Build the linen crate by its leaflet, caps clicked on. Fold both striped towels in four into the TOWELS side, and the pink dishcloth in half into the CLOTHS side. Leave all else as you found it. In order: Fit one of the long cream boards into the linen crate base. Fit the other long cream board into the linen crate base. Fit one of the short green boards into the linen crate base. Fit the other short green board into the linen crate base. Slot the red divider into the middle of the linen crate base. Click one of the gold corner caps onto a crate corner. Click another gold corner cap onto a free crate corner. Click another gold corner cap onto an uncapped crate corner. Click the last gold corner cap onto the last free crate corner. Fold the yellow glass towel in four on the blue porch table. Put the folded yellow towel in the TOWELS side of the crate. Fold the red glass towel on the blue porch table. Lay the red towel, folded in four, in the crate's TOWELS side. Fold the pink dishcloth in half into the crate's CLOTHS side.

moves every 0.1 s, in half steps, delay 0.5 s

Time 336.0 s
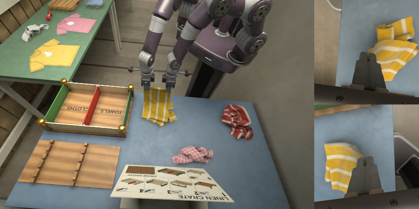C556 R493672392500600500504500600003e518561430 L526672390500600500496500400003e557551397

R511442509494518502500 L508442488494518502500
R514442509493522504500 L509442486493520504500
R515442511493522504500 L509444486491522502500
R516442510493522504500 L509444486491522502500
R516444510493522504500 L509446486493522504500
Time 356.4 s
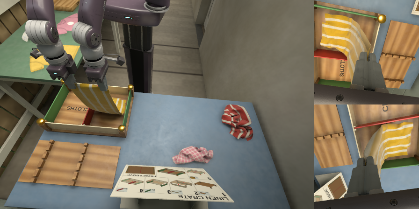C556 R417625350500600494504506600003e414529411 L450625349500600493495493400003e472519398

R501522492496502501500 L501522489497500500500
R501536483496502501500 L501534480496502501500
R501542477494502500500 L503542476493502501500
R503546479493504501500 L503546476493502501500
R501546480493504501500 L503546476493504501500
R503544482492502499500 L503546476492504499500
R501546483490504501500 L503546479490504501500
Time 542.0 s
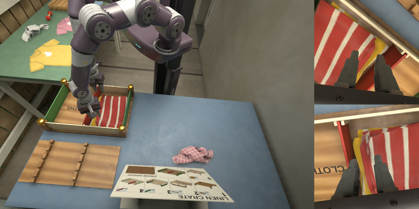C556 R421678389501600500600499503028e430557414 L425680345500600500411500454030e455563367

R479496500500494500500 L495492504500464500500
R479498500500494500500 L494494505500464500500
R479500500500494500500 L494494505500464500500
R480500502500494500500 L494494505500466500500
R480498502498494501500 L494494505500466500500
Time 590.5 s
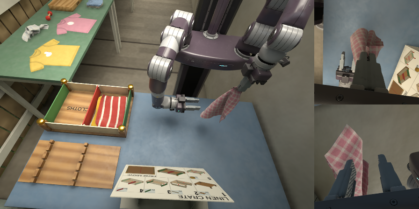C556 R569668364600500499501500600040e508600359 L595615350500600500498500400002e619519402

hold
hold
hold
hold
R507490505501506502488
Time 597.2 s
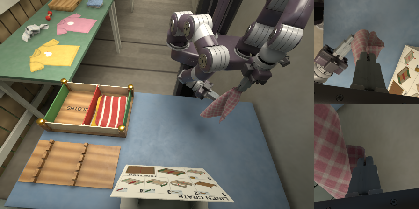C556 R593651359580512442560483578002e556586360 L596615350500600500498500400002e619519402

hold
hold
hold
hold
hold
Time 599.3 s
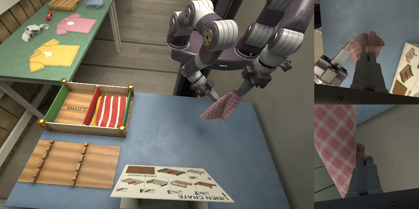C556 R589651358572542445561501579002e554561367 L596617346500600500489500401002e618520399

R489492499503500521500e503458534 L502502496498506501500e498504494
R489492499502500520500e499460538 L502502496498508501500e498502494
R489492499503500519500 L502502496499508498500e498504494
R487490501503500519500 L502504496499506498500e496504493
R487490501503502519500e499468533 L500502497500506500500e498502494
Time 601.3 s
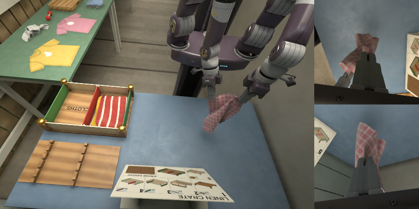C556 R576642356527586456556523579002e550526400 L597622339501600500463500407002e616523391

R490484506512502508500 L500502500500506500500e499502496
R487484503512500508500 L500502500500508500500e498504494
R484484503512500508500 L500502497500508500500e500504497
R486482505512502508500 L500502497500506500500
R487484506512500508500 L500504500500506500500
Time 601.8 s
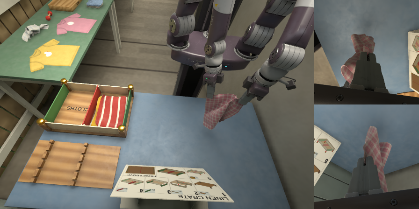C556 R572639357518592464561518577002e548523404 L597623338500600500457500410002e616524390

R487484506512500508500 L500502500500506500500
R487482506514500507500 L500502500500508500500
R488482508514500507500 L500502500497508500500
R488482508514500507500 L500502500497506500500
R488480508515500508500 L501502502500506500500
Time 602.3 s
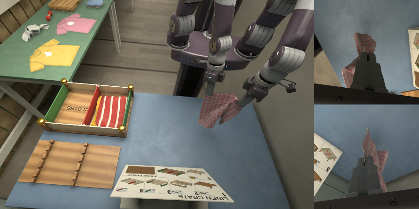C556 R569634358511596476560513579002e546521406 L598624337500600500451500413002e616525389

R488480508515500508500 L501502502500508500500
R488482508514500507500 L501502502500508500500
R490484506512500505500 L500502503500506500500
R492488507508500503500 L498500501500504500500
R497494505504500502500
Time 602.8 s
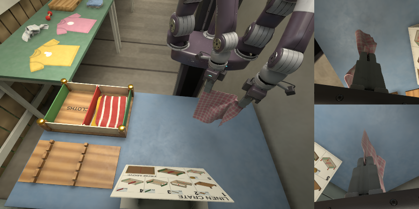C556 R566630359505599489559506580002e545520407 L598625336500600500446500416002e615525388

L500498503
R500498503
hold
hold
hold
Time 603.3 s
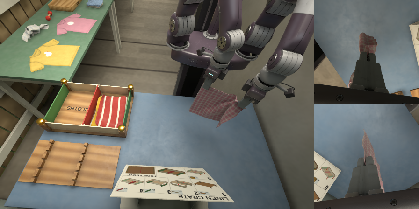C556 R563626361500600500559500581002e545520406 L598626336500600500441500419002e615526387

hold
hold
hold
hold
hold
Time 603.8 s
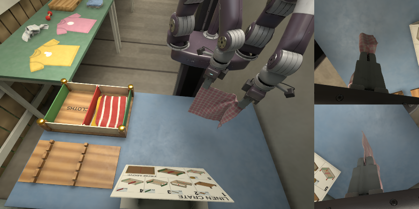C556 R563626361500600500559500581002e545520406 L598626336500600500442500419002e615526387

hold
hold
hold
hold
hold
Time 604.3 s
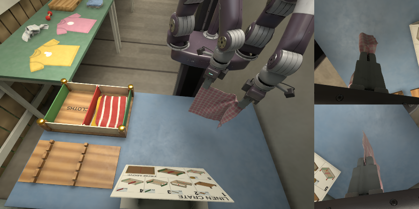C556 R563626361500600500559500581002e545520406 L598626336500600500442500419002e615526387

hold
hold
hold
hold
hold
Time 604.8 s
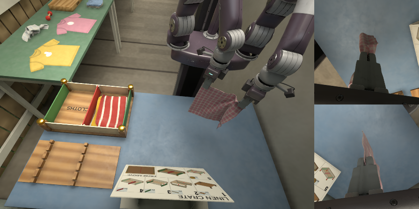C556 R563626361500600500559500581002e545520406 L598626336500600500442500419002e615526387

hold
hold
hold
R507498499500502500500 L506498498500502500500
R514498498500504500500 L513498491500504500500
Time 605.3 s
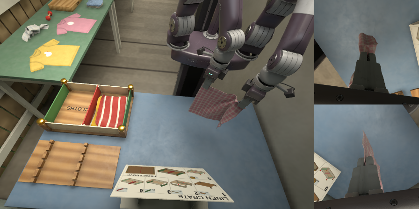C556 R563626361500600500559500581002e545520406 L598626336500600500442500419002e615526387

R523498496500506500500 L521498484500506500500
R527498495500508500500 L525496480500508500500
R530496495500508500500 L525496480500510500500
R529496493500508497500 L524496479499508498500
R527498495500508497500 L525496480499508498500
R527496495500508500500 L527496479500508500500
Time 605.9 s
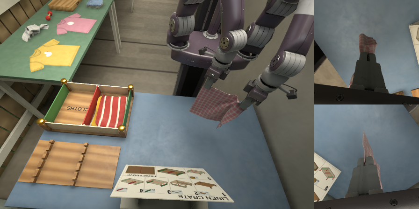C556 R566625360500600500561500579002e546520405 L600626334500600500439500420002e616526386

R527496495500508500500 L526496478498508501500
R527498495500508500500 L524498479497508500500
R529496493499510498500 L524496479499510498500
R527496495499510498500 L525496480500510500500
R520498496 L519498486500506500500
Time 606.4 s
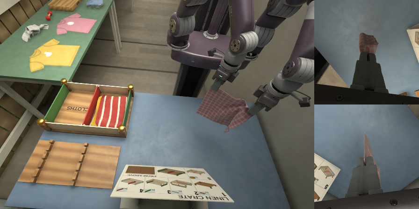C556 R574625357500600500567500574002e550522403 L608625327500600501433501426002e619528382

R514498498500504500500 L512498489499504498500
hold
hold
hold
hold
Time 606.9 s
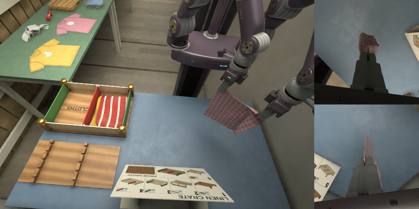C556 R581625355500600500573500569002e554524401 L614625321500600500428500431002e622529378

hold
hold
hold
hold
hold
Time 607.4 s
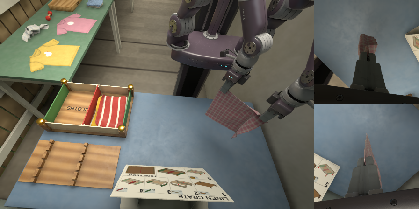C556 R582624355500600500573500568002e554524400 L615625320500600500427500432002e622529378

hold
hold
hold
hold
hold
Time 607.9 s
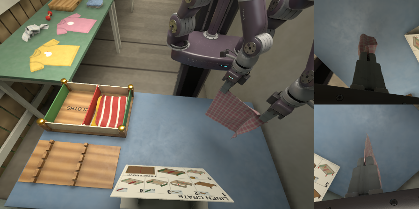C556 R582624355500600500573500568002e554524400 L615625320500600500427500432002e622529378

hold
hold
hold
R500496503 L500494503
R500484503e502486499 L500482503e500486497
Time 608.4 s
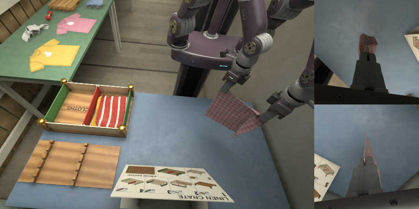C556 R582624355500600500573500568002e554524400 L615625320500600500427500432002e622529378

R500468503e502470499 L500468503e500470497
R500458503e500462500 L498458501e500462497
R497456503e498462501 L498456501e500462500
R497462503e500464497 L498462504e499466498
R500478503e503474495 L498478504e499476496
L498492501
hold
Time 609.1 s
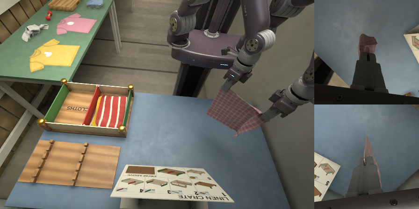C556 R583620355500600500573500568002e554518401 L615620320500600500427500432002e622524378

hold
hold
hold
R497498503
B500498498
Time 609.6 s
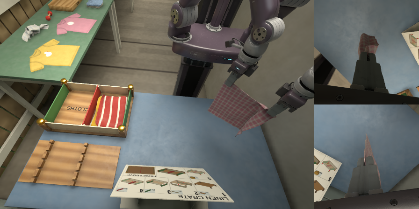C556 R583613355500600500573500568002e554513400 L615614320500600500427500432002e622518378

B502490491
B504478480
B506465469
B507455460
B508448453
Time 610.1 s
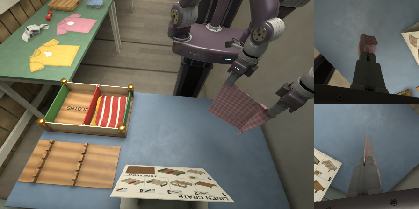C556 R582613355500600500573500568002e554513400 L615614320500600500427500432002e621518378

B508442448
B508439445
B508439445
B508441447
B508446451
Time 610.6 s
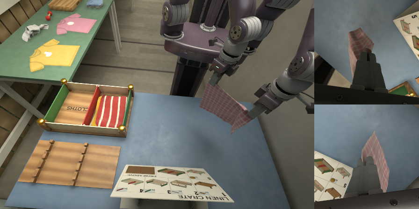C556 R555613355500600500580500559002e527512405 L584614317500600500420500440002e592518373

B507453457
B506463466
B504474477
B503486488
B503494494
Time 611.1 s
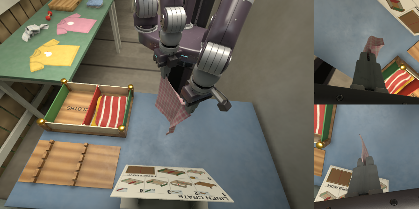C556 R504613364500600500591500542002e488513418 L525614321500600500409500458002e545518374

B507492490
B514482481
B521471471
B526462462
B531456454
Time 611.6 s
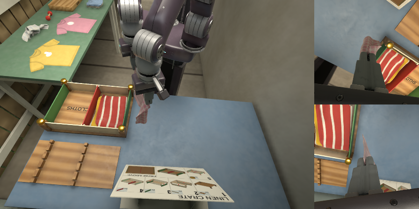C556 R481613373500600500595500533002e474513425 L497613327501600499406500467002e527518377

B534451449
B535449448
B535450448
B534451449
B530456454
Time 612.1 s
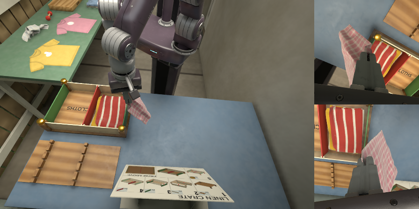C556 R456613375500600500597500522002e450512430 L467614328500600500403500477002e496518375

B526462461
B521470469
B516479478
B508489488
hold
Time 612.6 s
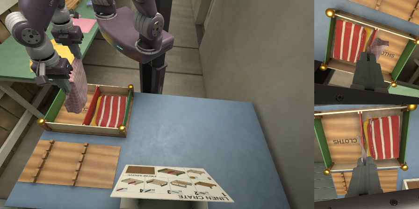C556 R408613388500600500600500503002e414512442 L410614340500600500400500497002e449518380

hold
hold
hold
hold
hold
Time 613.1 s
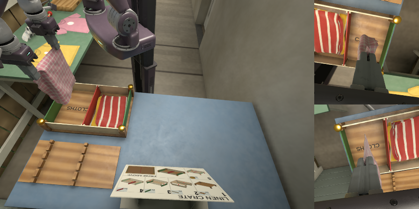C556 R387613398501600500600499494002e401512449 L385614350501600499400501506002e432518385

hold
hold
hold
hold
hold
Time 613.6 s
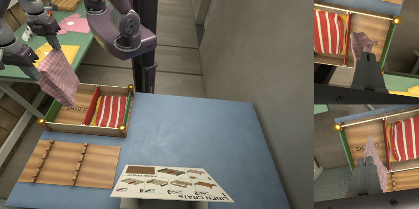C556 R388613397500600500600500494002e401513449 L386614349500600500400500505002e432518384

hold
hold
hold
hold
hold
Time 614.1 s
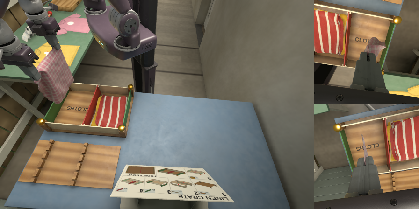C556 R388613397500600500600500494002e401513449 L386614349500600500400500505002e432518384

hold
hold
hold
hold
hold
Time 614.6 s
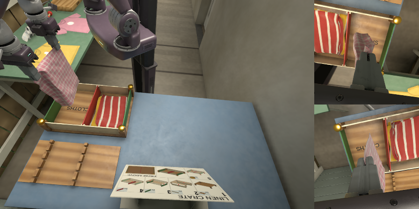C556 R388613397500600500600500494002e401513449 L386614349500600500400500505002e432518384

hold
hold
hold
hold
hold
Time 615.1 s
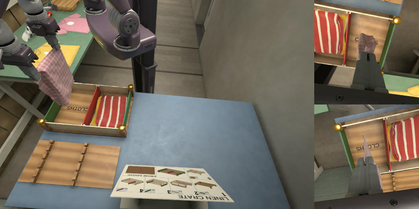C556 R388613397500600500600500494002e401513449 L386614349500600500400500505002e432518384

hold
hold
hold
hold
hold
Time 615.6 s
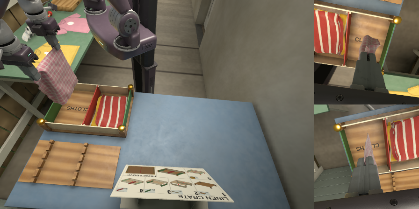C556 R388613397500600500600500494002e401513449 L386614349500600500400500505002e432518384

hold
hold
hold
hold
hold
